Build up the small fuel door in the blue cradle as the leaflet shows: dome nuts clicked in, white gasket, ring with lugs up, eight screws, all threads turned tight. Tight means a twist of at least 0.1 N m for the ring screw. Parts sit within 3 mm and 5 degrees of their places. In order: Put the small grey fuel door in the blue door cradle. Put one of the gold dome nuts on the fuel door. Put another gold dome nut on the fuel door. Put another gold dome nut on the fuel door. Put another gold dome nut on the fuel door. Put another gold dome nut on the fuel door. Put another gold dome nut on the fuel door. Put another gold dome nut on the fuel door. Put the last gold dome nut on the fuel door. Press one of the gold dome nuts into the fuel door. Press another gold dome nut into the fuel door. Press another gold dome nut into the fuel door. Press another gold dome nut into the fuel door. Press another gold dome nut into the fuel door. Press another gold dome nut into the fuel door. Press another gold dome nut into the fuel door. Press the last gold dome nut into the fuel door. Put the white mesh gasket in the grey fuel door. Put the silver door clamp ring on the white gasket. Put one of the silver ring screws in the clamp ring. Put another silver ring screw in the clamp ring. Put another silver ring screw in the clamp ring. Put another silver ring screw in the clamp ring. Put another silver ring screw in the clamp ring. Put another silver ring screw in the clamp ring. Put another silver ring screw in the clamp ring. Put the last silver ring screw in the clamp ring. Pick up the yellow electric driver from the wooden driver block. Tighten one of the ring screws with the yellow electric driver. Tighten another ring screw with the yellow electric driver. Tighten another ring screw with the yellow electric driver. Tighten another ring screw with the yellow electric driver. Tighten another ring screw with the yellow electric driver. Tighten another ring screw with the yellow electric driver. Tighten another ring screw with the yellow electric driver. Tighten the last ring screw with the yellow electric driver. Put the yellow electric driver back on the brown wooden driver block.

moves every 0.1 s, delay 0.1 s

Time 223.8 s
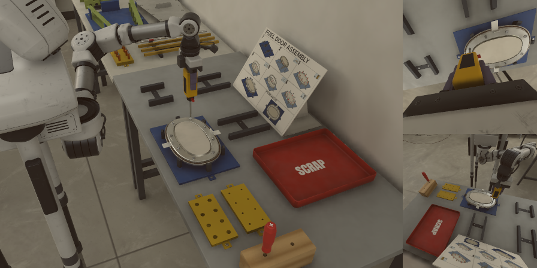C538 R488685555499600500540500408042e401647554

hold
hold
hold
R500504501499501500500
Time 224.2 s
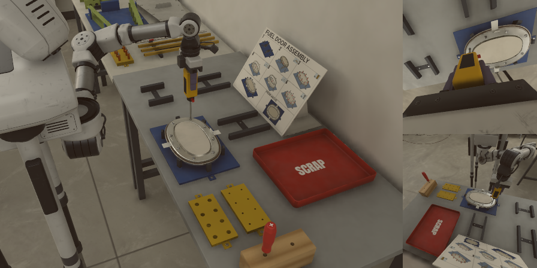C538 R488685555499600500539501408042e401647554

hold
R500505500
R500504500
hold
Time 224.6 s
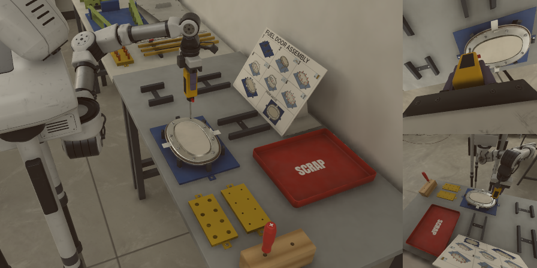C538 R488685555499600500538500408042e401647555

hold
R500504500
R500505500
R500504500500501501500
